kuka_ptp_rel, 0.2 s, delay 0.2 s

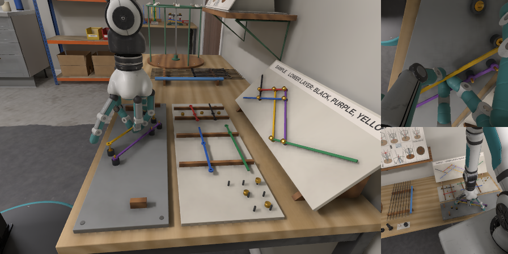R joints 11 49 121 -1 11 32, 451 -74 34, -2 0 -100, 74 -67 -1, 5, tips 0 -10 145, 100 -32 139, 7 9 146, -7 8 146, -100 -32 139. Torso joints 734. Camera 425 -589 320, 29 82 -49, 95 -31 4

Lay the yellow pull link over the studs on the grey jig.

PTP_REL {A1 0.03, A2 0.45, A3 -0.18, A4 -0.05, A5 -0.27, A6 0.02}
GRIP(0.0)
